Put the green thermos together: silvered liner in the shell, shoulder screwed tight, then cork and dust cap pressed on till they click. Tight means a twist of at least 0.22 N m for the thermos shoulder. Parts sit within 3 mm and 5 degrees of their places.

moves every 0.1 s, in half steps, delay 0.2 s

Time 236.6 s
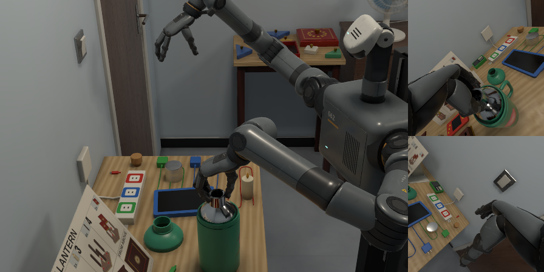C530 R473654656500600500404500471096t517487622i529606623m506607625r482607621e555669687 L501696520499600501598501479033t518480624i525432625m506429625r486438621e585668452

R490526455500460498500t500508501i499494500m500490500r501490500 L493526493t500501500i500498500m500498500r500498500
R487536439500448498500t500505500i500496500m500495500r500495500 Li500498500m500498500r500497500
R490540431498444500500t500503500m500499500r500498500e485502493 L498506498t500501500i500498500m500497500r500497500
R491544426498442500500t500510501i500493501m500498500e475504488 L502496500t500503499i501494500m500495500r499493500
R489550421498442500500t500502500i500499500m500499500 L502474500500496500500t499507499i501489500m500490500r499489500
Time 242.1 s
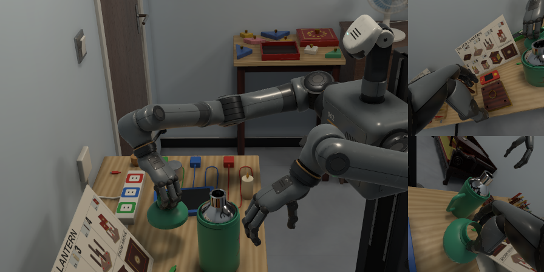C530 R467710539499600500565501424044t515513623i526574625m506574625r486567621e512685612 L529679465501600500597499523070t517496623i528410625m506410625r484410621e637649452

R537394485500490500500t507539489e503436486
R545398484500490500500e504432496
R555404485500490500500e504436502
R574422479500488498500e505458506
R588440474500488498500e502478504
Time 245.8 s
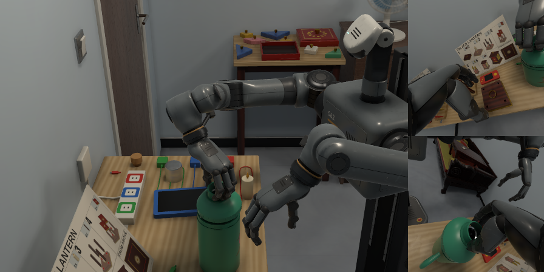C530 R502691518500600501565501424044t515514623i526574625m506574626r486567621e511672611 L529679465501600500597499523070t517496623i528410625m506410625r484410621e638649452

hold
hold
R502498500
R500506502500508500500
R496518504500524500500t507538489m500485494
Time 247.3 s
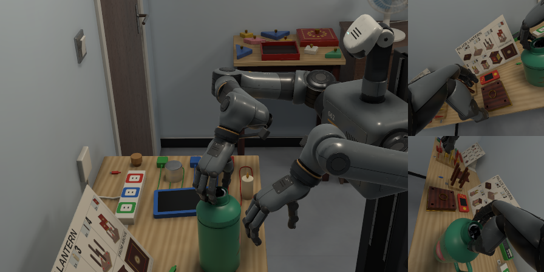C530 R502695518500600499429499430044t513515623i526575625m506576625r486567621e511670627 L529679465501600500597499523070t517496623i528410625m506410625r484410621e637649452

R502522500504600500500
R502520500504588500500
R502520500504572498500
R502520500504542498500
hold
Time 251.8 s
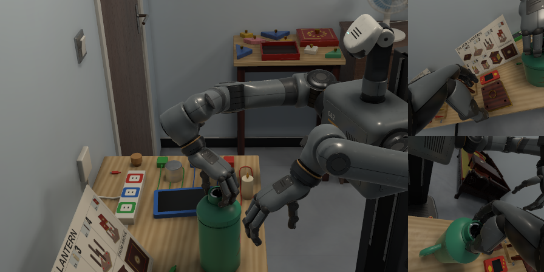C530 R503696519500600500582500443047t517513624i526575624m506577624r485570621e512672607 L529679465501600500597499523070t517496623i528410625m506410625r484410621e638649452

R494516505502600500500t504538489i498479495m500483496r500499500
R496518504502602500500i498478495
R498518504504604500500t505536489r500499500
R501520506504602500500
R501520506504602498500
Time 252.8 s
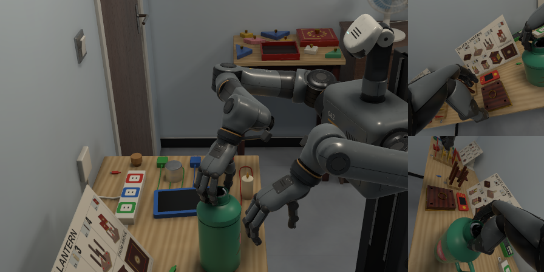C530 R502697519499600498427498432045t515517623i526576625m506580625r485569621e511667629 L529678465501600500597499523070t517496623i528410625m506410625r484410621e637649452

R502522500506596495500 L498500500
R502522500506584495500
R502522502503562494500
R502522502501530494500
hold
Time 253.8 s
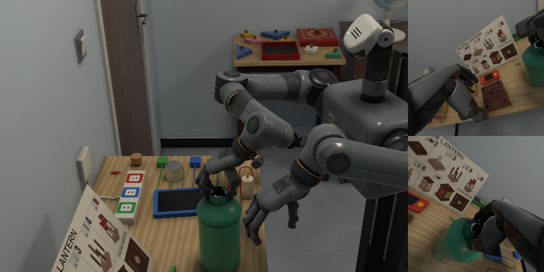C530 R502697519497600499402498518045t515517623i526576625m506580625r485569621e513663604 L529679465501600500597499523070t517496623i528410625m506410625r484410621e638649452

R500496502500496496500t500499500i500502500m500502500r500502500e501488508
R500496502500472498500t500499500i500502500m500503500r500503500e500476526
R500498500500444500500t500498500i500502500m500503500r500503500
R500498502500420500500t500491500i501507500m500508500r499511500e492498573
R500500502500404498500t501489500i501509500m500510500r499514500e489526583
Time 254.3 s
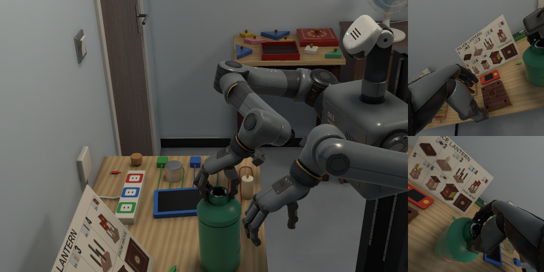C530 R502696519500600500400500504051t515514624i526579625m506582625r485571621e514657607 L529679464501600500597499523070t517496623i528410625m506410625r484410621e637649452

R498500502498398498500t502493500m500506500r499514500
R498502502498398498500i500503500m500501500
R500500500498400500500t501501500m500497500
R500498500498400500500
R498498500498400500500
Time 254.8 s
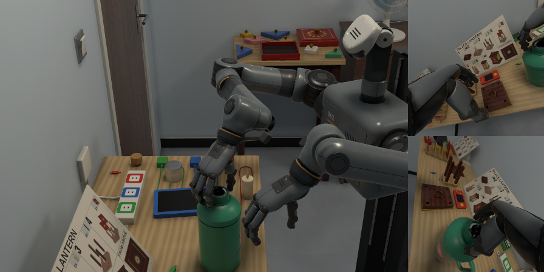C530 R502697519501600501434501424068t517504624i527588625m506590625r484588621e512662627 L529679465501600500597499523070t517496623i528410625m506410625r484410621e637649452

R496500500498400498500
R498500498500398498500
R500500498500398500500
R502500498498398498500
R502500500500402498500
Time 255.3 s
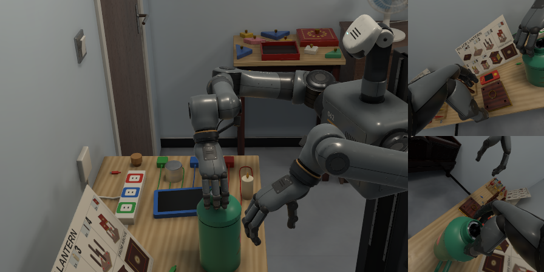C530 R502696519500600501523501403066t517505624i527588625m506588625r484588621e511669628 L529679465501600500597499523070t517496623i528410625m506410625r484410621e637649452

R502500500500412498500e505498415
R502500500500428498500e508482427
R502500500500458500500
hold
R500498502502498500500
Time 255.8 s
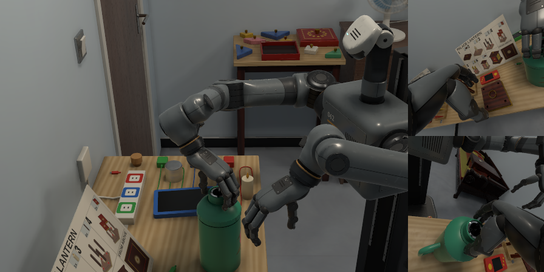C530 R502696519501600500585499447066t517505624i527588625m506588625r484588621e512671609 L529679464501600500597499523070t517496623i528410625m506410625r484410621e637650452

hold
hold
hold
hold
R502500500
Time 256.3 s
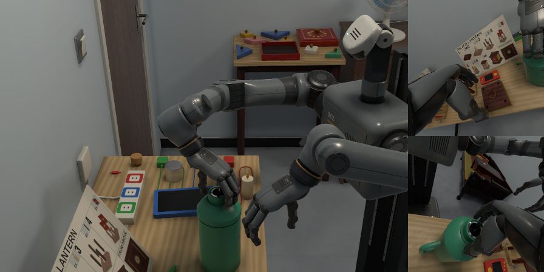C530 R502696519500600501586500450066t517505624i527588625m506588625r484588621e512670606 L529679465501600500597499523070t517496623i528410625m506410625r484410621e637649452

hold
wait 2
R502498500t500505500i500497500m500495500r500495500
R504496504498500502500
R505494506t500505500i500497500m500495500r500495500
Rt500504500i500496500m500495500r500495500
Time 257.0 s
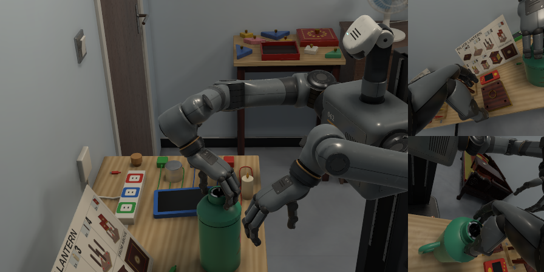C530 R502696519500600500586500449062t517508624i527587625m506585625r484586621e512670606 L529679465501600500597499523070t517496623i528410625m506410625r484410621e637649452

Rt500504500i500496500m500495500r500495500
Rt500504500i500496500m500495500r500495500
Rt500499500i500496500m500495500r500495500
Ri500495500m500495500r500495500
R502502500i500495500m500499500r500495500
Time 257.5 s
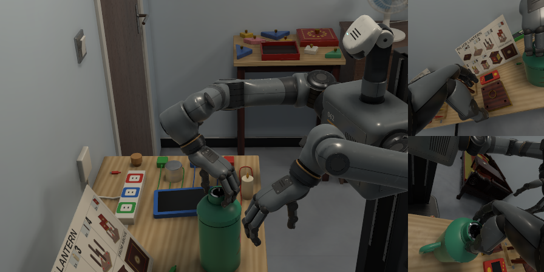C530 R502695520499600500586500449051t517512624i527581625m506578625r485578621e512670608 L529679465501600500597499523070t517496623i528410625m506410625r484410621e637649452

R500508500i499494500r500494500
R498514500500508500500i499494500r500494500
R496516502500524500500t500501500i500498500m500499500r500497500
R494516505500548500500t501516498i499493498m500495499
R494516505502576500500t502530495i499485496m500491498
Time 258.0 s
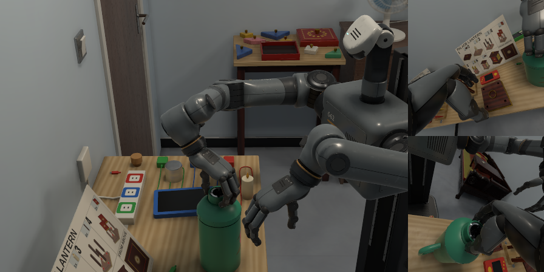C530 R503697519500600500584500446049t517510624i526574625m506576625r485570621e512671608 L529679465501600500597499523070t517496623i528410625m506410625r484410621e637649452

R495516507502594500500t504540490i498479494m500488497
R497518506502600500500m500487497
R499520506502600500500i498478494m500484496r500498500
R500520504504598500500t505537490i498477494m500483496
R500520504504598498500t505537489m500484497
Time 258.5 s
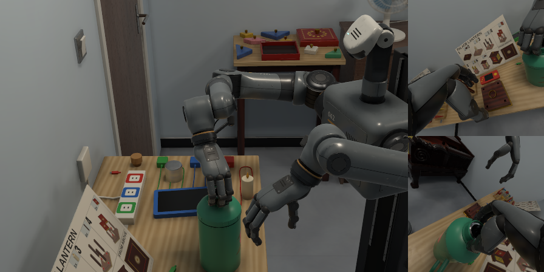C530 R503697520499600499523499403045t515515623i526574625m506578624r485569621e511670626 L530678465501600500597499523070t517496623i528410625m506410625r484410621e638649452

R502522504504600498500
R504522504504600498500
R504522504506600497500
R504522502506600495500
R502522500504600496500
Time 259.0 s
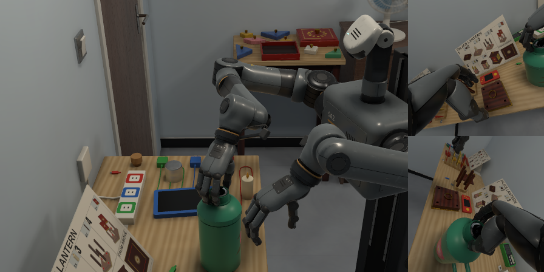C530 R503697520499600498436498423044t513516623i526575625m506579625r486567621e512664631 L529678465501600500597499523070t517496623i528410625m506410625r484410621e637649452

R502522500504600496500
R502522498503598494500
R502522498503592494500
R502522500503580494500
R504522500501556494500
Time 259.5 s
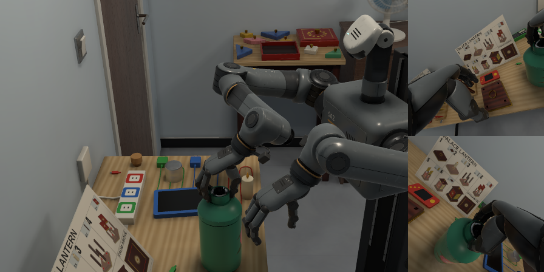C530 R502697520498600499400498505044t513516623i526575625m506579625r486567621e513660611 L529678465501600500597499523070t517496623i528410625m506410625r484410621e637649452

R504522500501526494500
hold
hold
R504522498499500494500
hold
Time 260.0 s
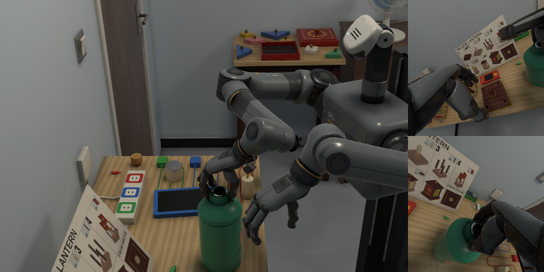C530 R502697520497600501407497538044t514516623i526575625m506579625r486567621e515660600 L529678465501600500597499523070t517496623i528410625m506410625r484410621e637649452

hold
R500510500t503519497i499488498m500491499e502482504
R498498500t501500500i500499500m500499500e505466508
R498496500t500499500i500501500m500501500r500501500e503478508
R498498500498496496500t500499500i500502500m500502500r500502500e501488508
R500498500498472498500t500499500i500502500m500503500r500503500e502468528
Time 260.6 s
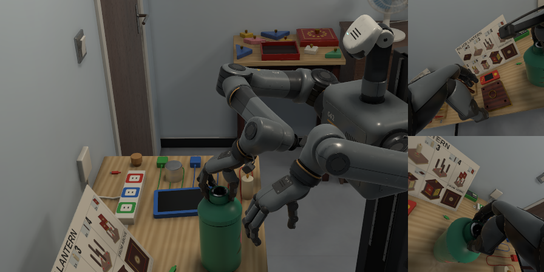C530 R502697520499600501407499538047t514514623i526576625m506579625r486567621e516656600 L529679464501600500597499523070t517496623i528410625m506410625r484410621e637649452

R500498500500444498500t500498500i500502500m500503500r500504500e503452554
R500498502500424498500t501492500i501508500m500508500r499512500e496470573
R500498504498412500500t503489500i501510500m500510500r499513500
R498500504498408500500t503493500m500507500r499513500
R498502502500406500500t502498500m500501500r499509500
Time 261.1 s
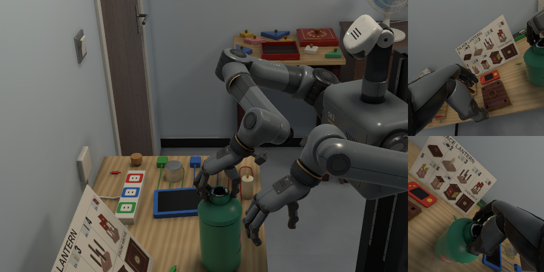C530 R502697519500600501400500494059t514508623i527582625m506586625r485577621e516648610 L529678464501600500597499523070t517496623i528410625m506410625r484410621e638649452

R500500500500406500500t500502500m500498500
R500500500498408498500t500502500
R500500500498408498500
R498500502498408500500
R496500500498408500500
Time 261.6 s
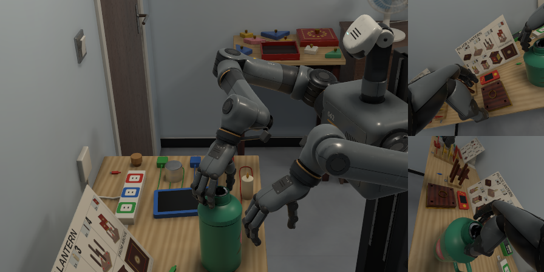C530 R502697520500600501440501420067t517505623i527588625m506588625r484588621e514655629 L529679465501600500597499523070t517496623i528410625m506410625r484410621e638649452

R496500500500408498500
R498500500500408498500
R500500498498410498500
R500500498500418498500
R502500500500430500500
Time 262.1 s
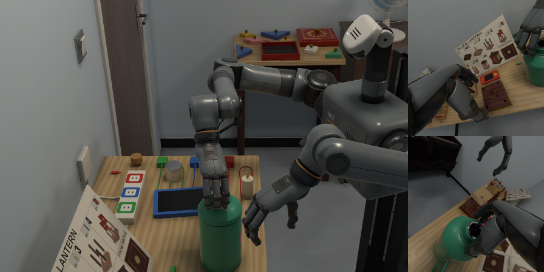C530 R502697520499600500522500403066t517505623i527588625m506588625r484588621e512663630 L529679465501600500597499523070t517496623i528410625m506410625r484410621e637649452

R502500500500458500500
hold
hold
hold
Rt500504500i500498500m500497500r500498500
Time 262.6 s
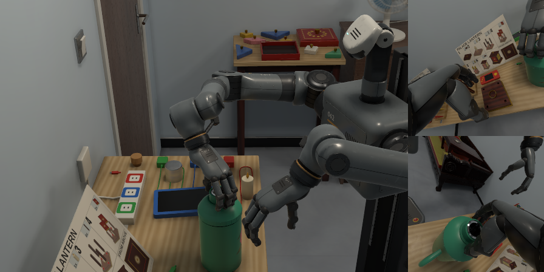C530 R502697520499600500560500420066t517505623i527588625m506588625r484588621e511668620 L529679464501600500597499523070t517496623i528410625m506410625r484410621e637649452

R504498502t500506500i500496500m500495500r500496500
R507494505500500498500m500495500r500496500
R507494505t500505500i500496500m500495500r500495500
Rt500505500i500496500m500495500r500495500
Ri500496500m500495500r500495500
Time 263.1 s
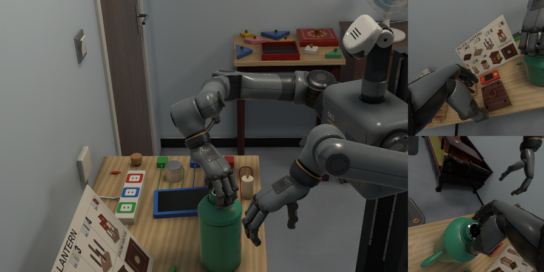C530 R503696520500600500560500420057t517511623i527584625m506583625r484584621e511668620 L529679464501600500597499523070t517496623i528410625m506410625r484410621e637649452

Rt500499500i500495500m500494500r500495500
Ri500495500m500494500r500495500
Ri500495500m500499500r500495500
R500504500i499494499r501494500
R498510502500502500500i500497499r501494500
